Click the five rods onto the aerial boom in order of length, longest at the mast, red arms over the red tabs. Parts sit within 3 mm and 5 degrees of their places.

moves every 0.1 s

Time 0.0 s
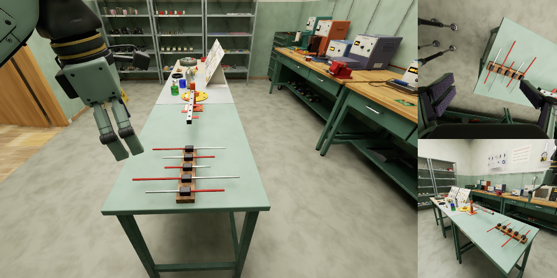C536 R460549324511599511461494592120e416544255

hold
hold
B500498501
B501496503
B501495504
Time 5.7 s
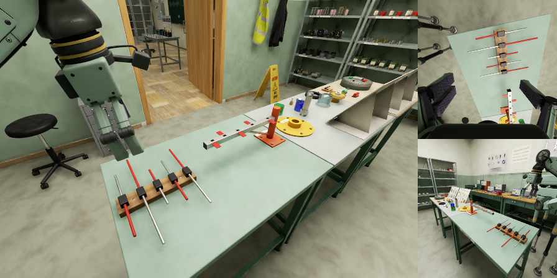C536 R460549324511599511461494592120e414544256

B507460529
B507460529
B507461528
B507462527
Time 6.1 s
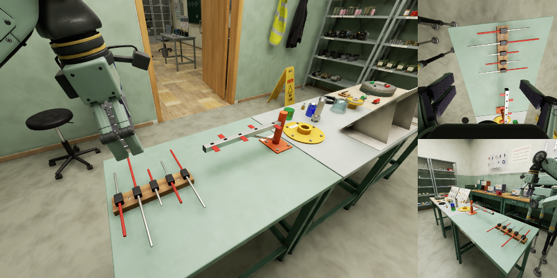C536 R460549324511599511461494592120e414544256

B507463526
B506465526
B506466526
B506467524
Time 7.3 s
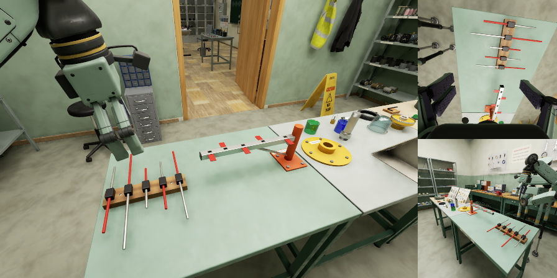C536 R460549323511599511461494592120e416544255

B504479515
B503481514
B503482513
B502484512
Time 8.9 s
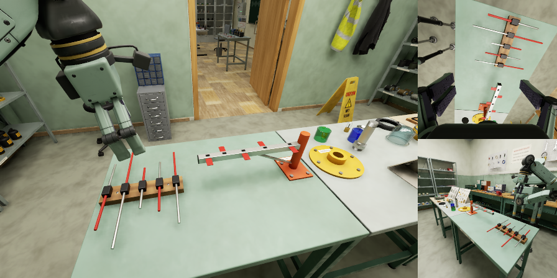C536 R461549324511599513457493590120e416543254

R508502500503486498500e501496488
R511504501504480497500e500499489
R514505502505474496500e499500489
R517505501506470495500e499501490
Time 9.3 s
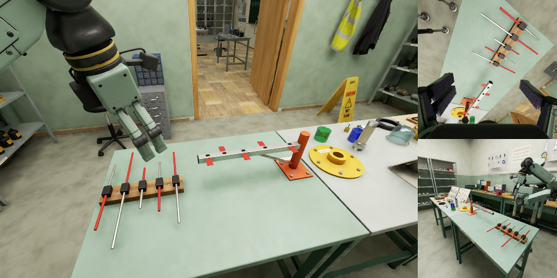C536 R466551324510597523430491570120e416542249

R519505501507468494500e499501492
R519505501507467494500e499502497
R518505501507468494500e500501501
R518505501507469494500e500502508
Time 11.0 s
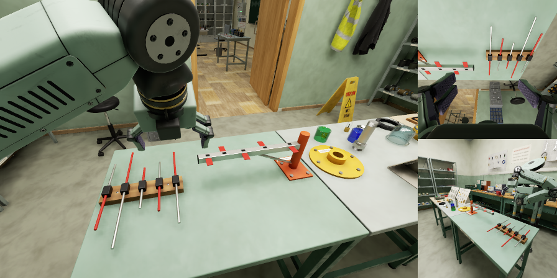C536 R480556326491589544402500479112e417540255

R478510509499500499460
R470516513497500499460
R463522516493500499460
R459525517490500498460e494513494
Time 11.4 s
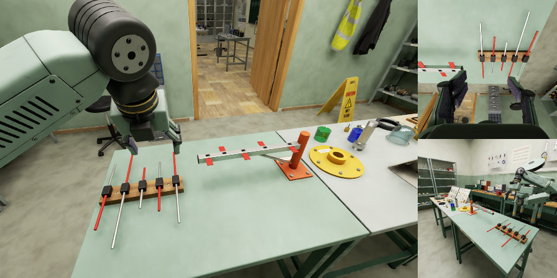C536 R467564332493593537402501479077e414548254

R457528517488500498460e498505494
R458529516487500498467e498506501
R461531516486500497500e498508509
R462534516486500497500e501499508
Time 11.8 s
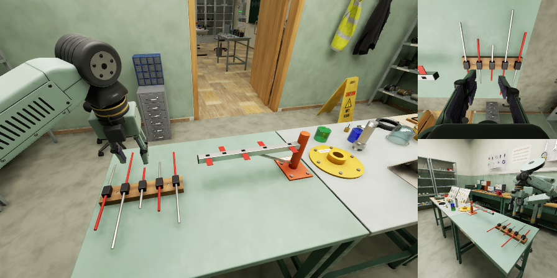C536 R449578339498599517402501479041e412552254

R464536515487500498500e501500509
R466538513489500498500e499508513
R471541512492500499500e496517512
R476541510495500500500
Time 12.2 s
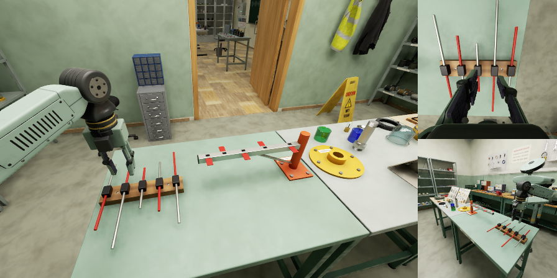C536 R435595344501600502402501479039e412555259

R482536508
R487529506
R493520504
R496513502
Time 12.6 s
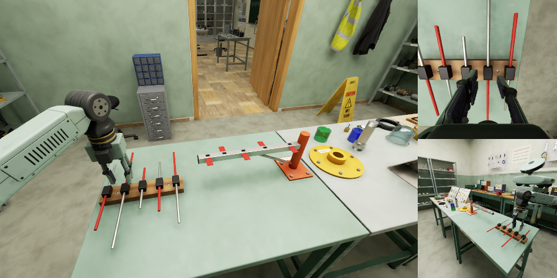C536 R430606347501600501402501479039e410562260

R498506501
R499502500500500500500
hold
hold
R501506499
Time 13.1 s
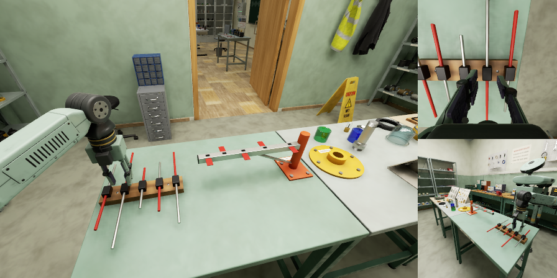C536 R430607347501600501402501479039e410563260

R501513499499500501500
R501518499
R501519500500500500500
R500516500
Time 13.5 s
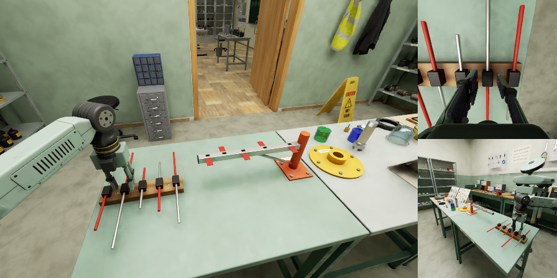C536 R430614347500600500402500479039e409566260

R500511500
R500505500
hold
hold
R500500500500500500461
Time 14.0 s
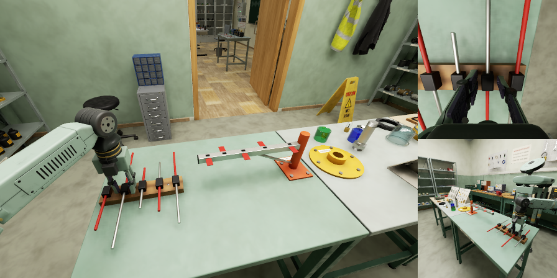C536 R430617347500600500402500479039e409567260

hold
hold
hold
hold
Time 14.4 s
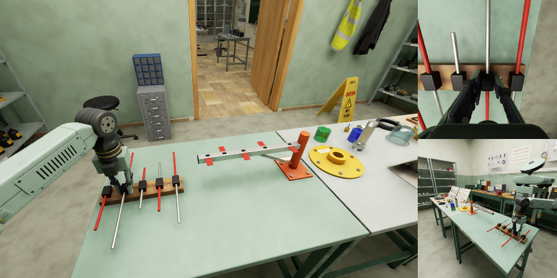C536 R430617347500600500402500479024e409567260

hold
hold
hold
hold
hold
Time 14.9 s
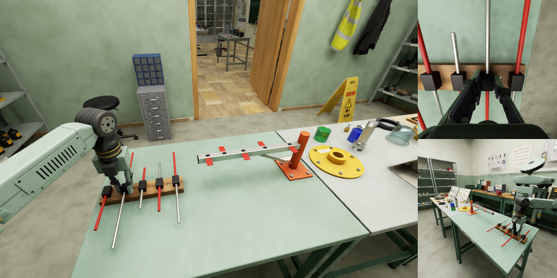C536 R430617347500600500402500479023e409567260

R500493500
R500485500
R501473500500501500500
R505463501500502500500
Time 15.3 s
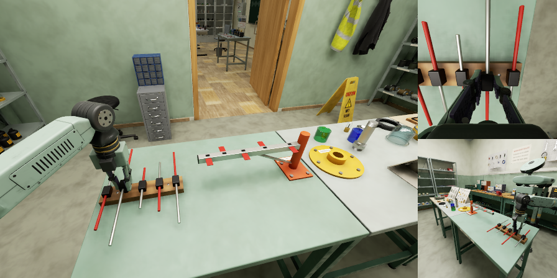C536 R430613346500600500402500479023e410564260

R515455503500506500500
R526452506500512500500
R536458508500519500500
R545465510500525500500
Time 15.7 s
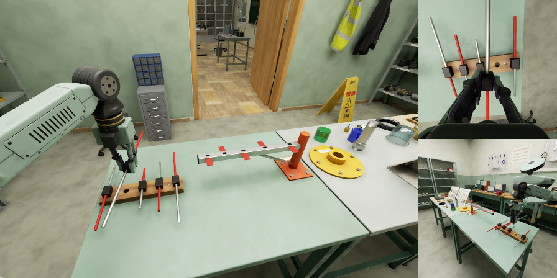C536 R441591349500600501400500497023e413554266

R551473511500530500500
R555478512500535500500
R555483512500539500500e518487533
R556487512500543499500e521486533
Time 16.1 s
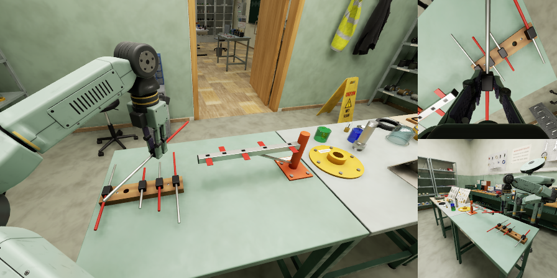C536 R464581354499600500412499548023e420549280

R553491512500543499500
R554493512500545499500
R551495511500544500500
R551496511500544500500
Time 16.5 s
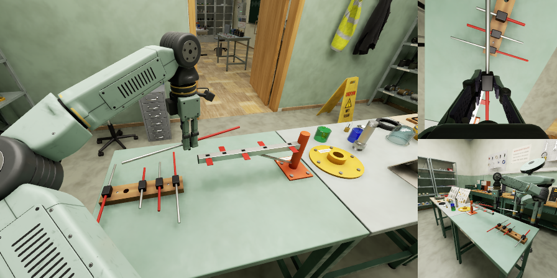C536 R487578359500600500460500592023e430548296

R552498511500544499500
R551499511500544499500e530494528
R552499511501545500500e534491526
R553499511501544500500e536499528
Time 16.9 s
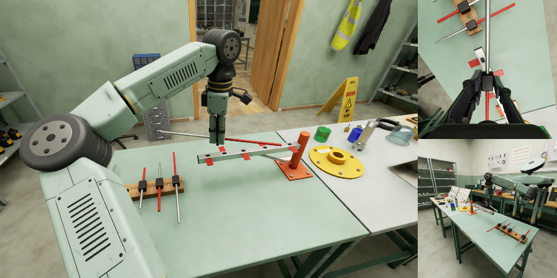C536 R510577363499600500527501596023e444547310

R555501512501543499500
R556500512500542499500
R557500512501539499500
R557500512501535500500
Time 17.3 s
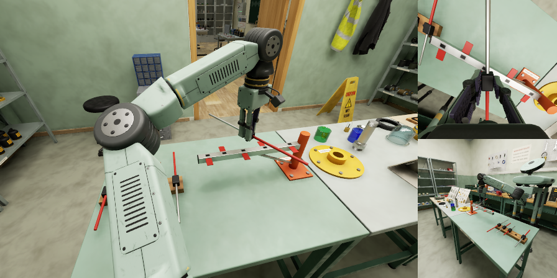C536 R535577369500600500579500561023e464549323

R557500513501530500500
R558500513501526499500
R554503512501519499500
R549506511501512499500
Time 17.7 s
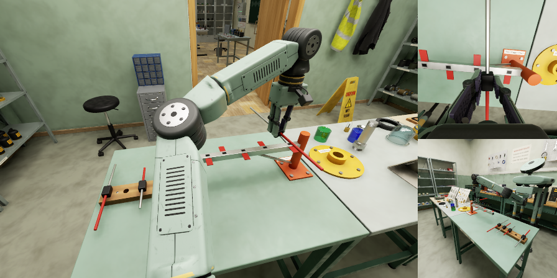C536 R559577374500600499597500526023e488549330

R538512509501506500500
R527516506
R514515504
R504512502
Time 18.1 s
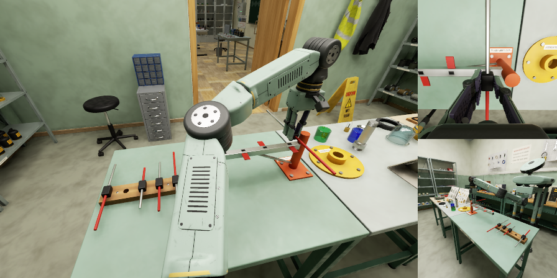C536 R572583376499600500598501520023e500552331

R500507501
R499503500500500499500
R499500500
hold
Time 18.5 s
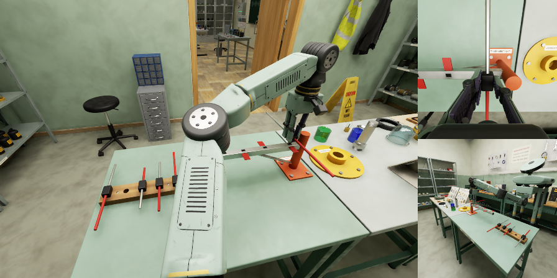C536 R572585377500600500598500521023e499553331

hold
R500502500
R500505499
R500507499
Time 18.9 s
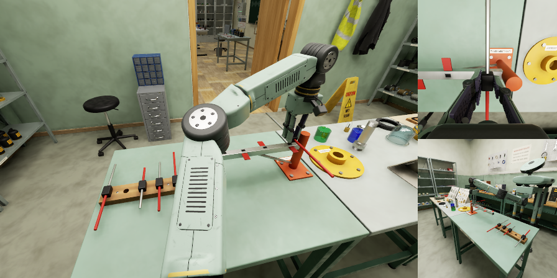C536 R572586377500600500598500521023e499553332

R500508500
R500508500
R500509500
R500509500
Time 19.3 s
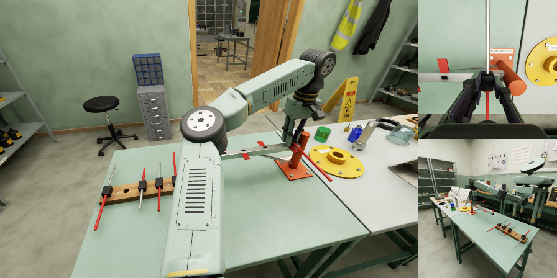C536 R572589376500600500598500521023e498555332

R500509500
R500511501
R500513501
hold
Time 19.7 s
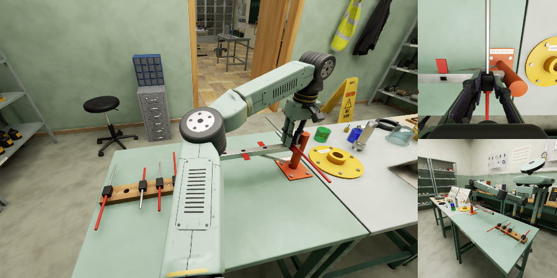C536 R572590377501600501598499521023e498556333

R500513501
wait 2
R500505500
R500498500
R500497500
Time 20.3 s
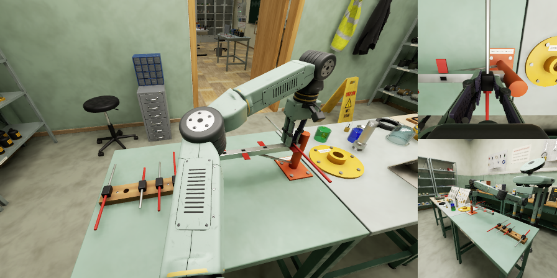C536 R572590376500600501598499521023e497555332

hold
hold
R500498500
R500499500499500500510
hold
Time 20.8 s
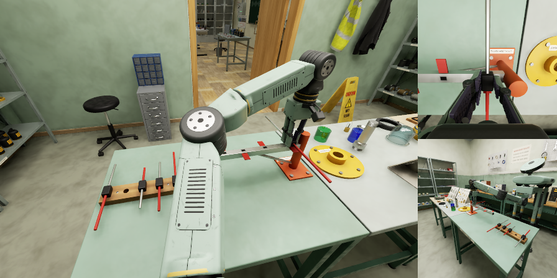C536 R572590376500600500598500521023e498555332

hold
R500501500500500501500
hold
hold
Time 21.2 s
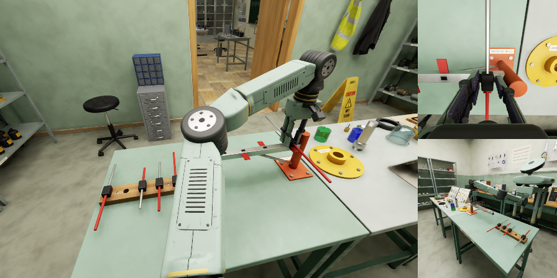C536 R572590376500600500598500521033e498555332

hold
R500493499500500499500
R499485499
R491477498
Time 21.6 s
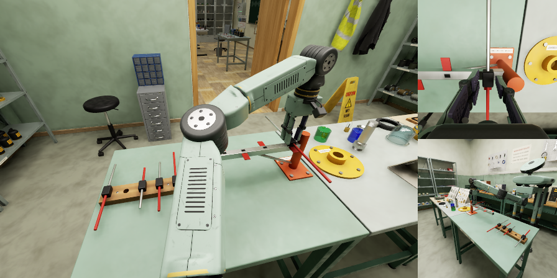C536 R571586376500600500598500521033e498554332

R482472496501500500507
R466479493
R453489489503500501500
R446498488504500501500
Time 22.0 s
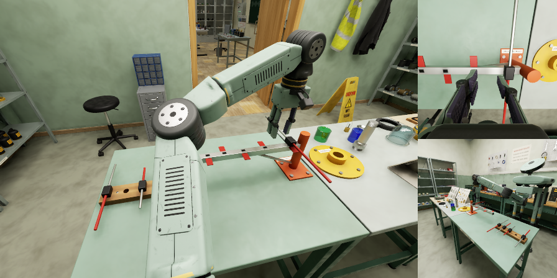C536 R555578372500600504598499521040e485549329

R445500488505500501500
R447500489506500502500
R446501489506500502500
R444501488507499502500
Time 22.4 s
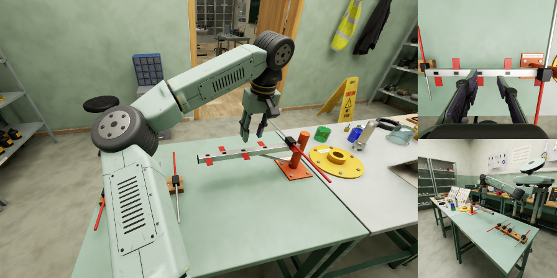C536 R534578368498599513598499521040e460549322

R445500488508499502500e449493466
R447500488508500502500e452493462
R446500488508500503500e455501462
R446501489508500502500
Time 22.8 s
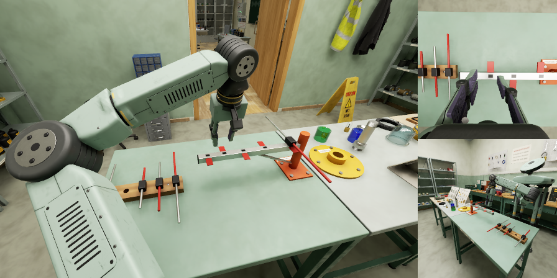C536 R511578363495596526598499521040e439549306

R446501489508500502500
R445501488508500502500
R448504488507500502500e466509452
R451515489506499502500e469508448
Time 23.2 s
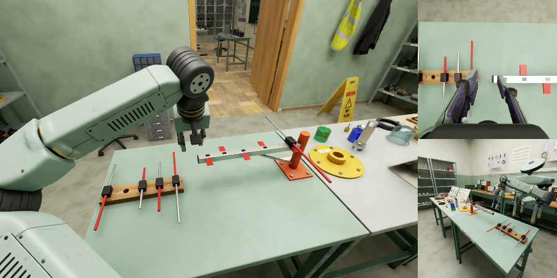C536 R484580357493592539598499521040e421554287

R457527491506499502500e474517454
R468538494504500502500
R480543496502500501500
R489541497
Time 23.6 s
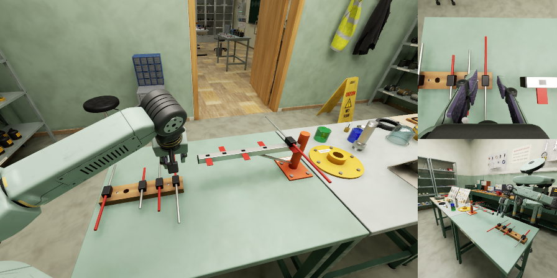C536 R472597355491589544598499521040e412564271

R495534498501500500500
R498523499
R499515500
R501507500
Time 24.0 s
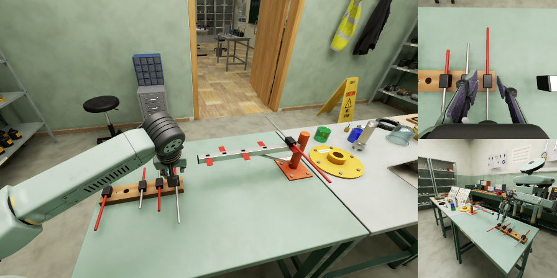C536 R471606354491589545598499521040e410570268

R501502500
hold
hold
R499506500
R499512501
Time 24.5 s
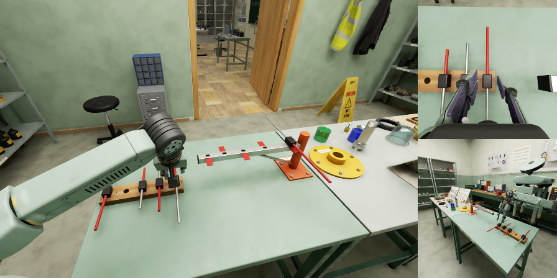C536 R471607354491589545598499521040e410571268

R499517501500500501500
R499518500
R500516500500500500500
R500510500
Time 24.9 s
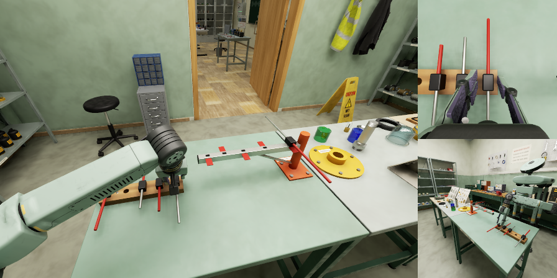C536 R471614355490589545598500521040e410574268

R500505500
hold
hold
R500500500500500500460
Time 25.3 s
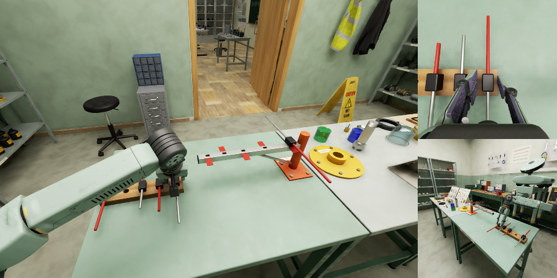C536 R471616355491589545598500521040e410575268

hold
hold
hold
hold
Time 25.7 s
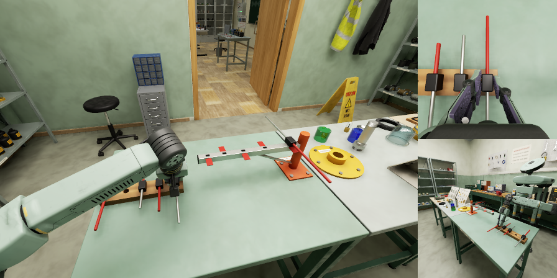C536 R471616355491589545598500521023e410575268

hold
hold
hold
hold
hold
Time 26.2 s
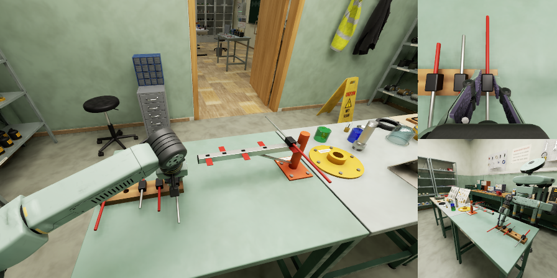C536 R471616355491589545598500521023e410575268

R500494500e500501501
R500486500
R501475500
R502465500
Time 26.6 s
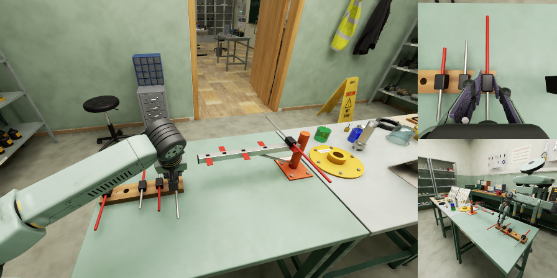C536 R471608354491589545598500521023e410573268

R504457501
R509453502
R516452504
R524455505
